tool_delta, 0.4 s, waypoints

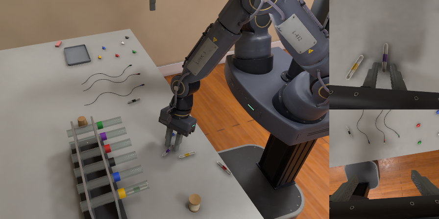R -60 370 1035, 0 100 0, -30 0 95, 110. L 29 681 589, -15 97 -20, -79 0 61, 24. Camera 696, 0 66 75, 100 -1 0

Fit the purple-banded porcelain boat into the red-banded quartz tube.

R500500500500500500500 L500500500500501500483
